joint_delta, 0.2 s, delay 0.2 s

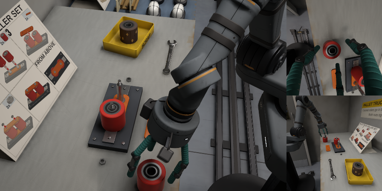R joints 29 -84 18 115 -22 38 106, 447 222 94, 23 14 -96, 75 61 27, 102. Torso joints 723. Base. Camera 408 599 757, 11 -67 -73, -99 -17 1

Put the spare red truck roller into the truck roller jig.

R518480560527488399571500 B500500500
